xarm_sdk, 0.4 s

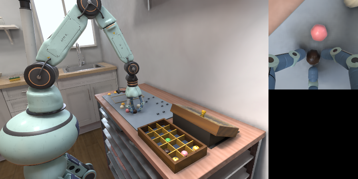R 389 -79 30, -1 0 -100, 94 34 -1, 31, tips 0 -23 147, 21 12 146, -21 12 147. Base. Camera 28 -789 425, 44 84 -32, 87 -48 -8
arm.set_servo_cartesian([389.1, -78.9, 29.6, -179.5, -0.3, 109.6])
arm.set_gripper_position(186)
arm.move_thumb(0.0, -23.2, 146.5)
arm.move_index(20.5, 11.8, 146.4)
arm.move_middle(-20.6, 11.8, 146.6)
base.move(0.0, 0.0, 0.0)

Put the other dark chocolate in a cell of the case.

arm.set_servo_cartesian([389.1, -78.9, 29.7, -179.5, -0.2, 109.6])
arm.set_gripper_position(121)
arm.move_thumb(0.0, -16.2, 146.6)
arm.move_index(15.2, 9.1, 146.5)
arm.move_middle(-15.2, 8.6, 146.7)
